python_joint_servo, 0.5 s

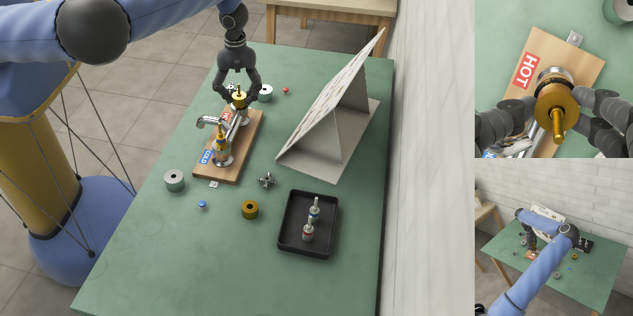R joints 107 20 -105 100 -78 13 153, 756 4 117, 1 1 -100, 96 28 1, 32, tips 0 -27 175, 15 28 177, -15 27 177. Torso joints 650. Base. Camera 977 -978 894, -16 68 -72, 98 20 -3
arm.servo_j([1.862, 0.345, -1.832, 1.738, -1.358, 0.229, 2.672])
arm.gripper.move(0.032)
arm.move_thumb(0.000, -0.027, 0.175)
arm.move_index(0.015, 0.028, 0.177)
arm.move_middle(-0.015, 0.027, 0.177)
torso.move(0.650)
base.move(0.000, 0.000, 0.000)

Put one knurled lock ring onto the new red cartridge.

arm.servo_j([1.901, 0.332, -1.891, 1.740, -1.307, 0.260, 2.637])
arm.gripper.move(0.036)
arm.move_thumb(0.000, -0.030, 0.175)
arm.move_index(0.015, 0.030, 0.178)
arm.move_middle(-0.015, 0.030, 0.177)
